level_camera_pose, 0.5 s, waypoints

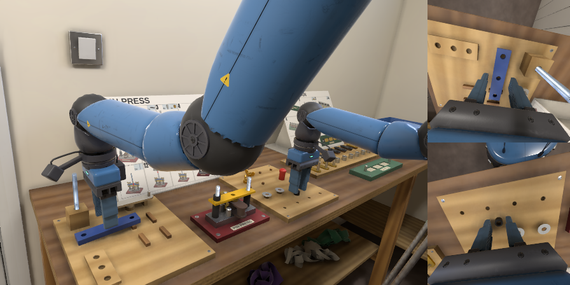R 284 365 785, 0 100 0, -79 0 -61, 32. L -206 346 536, 6 100 4, -61 0 79, 46. Base. Camera 1204, 2 30 96, 100 -7 0
R571591446500600500421500439032 L449587384506600504439500579046 B500500500

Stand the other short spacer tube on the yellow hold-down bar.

R571594446500600500421500439000
